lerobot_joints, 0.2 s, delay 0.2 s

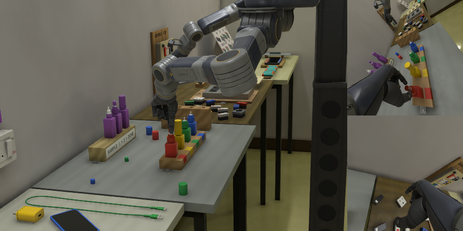R joints 63 99 -111 95 58 -53 78, 539 -371 171, 0 0 -100, 88 -48 0, 47, tips 15 4 124, 15 89 125, 6 43 74, -10 40 66, -22 39 60. L joints 82 75 -105 115 92 -51 -37, 368 200 129, -1 0 -100, -44 90 0, 10, tips 15 -29 125, 15 -65 125, 7 -42 70, -10 -39 62, -21 -39 57. Torso joints 597. Base. Camera -116 1641 576, 30 -92 -26, -95 -30 -4
{"right_j1.pos": 63.4, "right_j2.pos": 98.8, "right_j3.pos": -111.0, "right_j4.pos": 95.5, "right_j5.pos": 58.1, "right_j6.pos": -53.2, "right_j7.pos": 77.5, "right_grip.pos": 49, "right_thumb_x.pos": 15.2, "right_thumb_y.pos": 4.4, "right_thumb_z.pos": 124.0, "right_index_x.pos": 14.8, "right_index_y.pos": 89.3, "right_index_z.pos": 125.3, "right_middle_x.pos": 6.4, "right_middle_y.pos": 43.4, "right_middle_z.pos": 74.4, "right_ring_x.pos": -9.7, "right_ring_y.pos": 39.9, "right_ring_z.pos": 66.2, "right_little_x.pos": -21.6, "right_little_y.pos": 38.7, "right_little_z.pos": 59.7, "left_j1.pos": 82.1, "left_j2.pos": 75.2, "left_j3.pos": -105.2, "left_j4.pos": 115.0, "left_j5.pos": 91.5, "left_j6.pos": -51.4, "left_j7.pos": -36.6, "left_grip.pos": 10, "left_thumb_x.pos": 14.9, "left_thumb_y.pos": -28.5, "left_thumb_z.pos": 124.6, "left_index_x.pos": 15.3, "left_index_y.pos": -64.9, "left_index_z.pos": 125.3, "left_middle_x.pos": 6.8, "left_middle_y.pos": -42.1, "left_middle_z.pos": 70.4, "left_ring_x.pos": -9.8, "left_ring_y.pos": -39.5, "left_ring_z.pos": 62.3, "left_little_x.pos": -21.2, "left_little_y.pos": -39.4, "left_little_z.pos": 57.3, "t1.pos": 597.4, "forward.pos": 0.0, "left.pos": 0.0, "turn_left.pos": 0.0}

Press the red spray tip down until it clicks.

{"right_j1.pos": 63.4, "right_j2.pos": 98.8, "right_j3.pos": -111.0, "right_j4.pos": 95.5, "right_j5.pos": 58.1, "right_j6.pos": -53.2, "right_j7.pos": 77.6, "right_grip.pos": 48, "right_thumb_x.pos": 14.9, "right_thumb_y.pos": 5.2, "right_thumb_z.pos": 124.3, "right_index_x.pos": 14.8, "right_index_y.pos": 89.2, "right_index_z.pos": 124.9, "right_middle_x.pos": 6.4, "right_middle_y.pos": 43.5, "right_middle_z.pos": 74.6, "right_ring_x.pos": -10.0, "right_ring_y.pos": 40.0, "right_ring_z.pos": 65.8, "right_little_x.pos": -21.4, "right_little_y.pos": 38.7, "right_little_z.pos": 59.7, "left_j1.pos": 82.0, "left_j2.pos": 76.3, "left_j3.pos": -103.4, "left_j4.pos": 115.9, "left_j5.pos": 92.7, "left_j6.pos": -52.5, "left_j7.pos": -35.7, "left_grip.pos": 11, "left_thumb_x.pos": 15.1, "left_thumb_y.pos": -28.7, "left_thumb_z.pos": 124.7, "left_index_x.pos": 14.6, "left_index_y.pos": -65.1, "left_index_z.pos": 125.3, "left_middle_x.pos": 6.3, "left_middle_y.pos": -42.7, "left_middle_z.pos": 73.2, "left_ring_x.pos": -9.8, "left_ring_y.pos": -39.5, "left_ring_z.pos": 65.2, "left_little_x.pos": -21.2, "left_little_y.pos": -39.2, "left_little_z.pos": 59.7, "t1.pos": 597.4, "forward.pos": 0.1, "left.pos": 0.0, "turn_left.pos": 0.0}
